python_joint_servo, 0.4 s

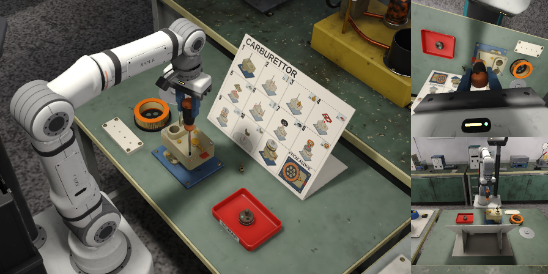R joints -7 -12 110 0 82 166, 384 40 281, -1 -1 -100, -36 93 0, 32. Torso joints 352. Base. Camera -184 -829 1292, 40 55 -73, 81 -58 0
arm.servo_j([-0.127, -0.201, 1.920, -0.006, 1.435, 2.901])
arm.gripper.move(0.032)
torso.move(0.352)
base.move(0.000, 0.000, 0.000)

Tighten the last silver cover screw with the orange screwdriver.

arm.servo_j([-0.121, -0.204, 1.915, 0.000, 1.440, 2.061])
arm.gripper.move(0.000)
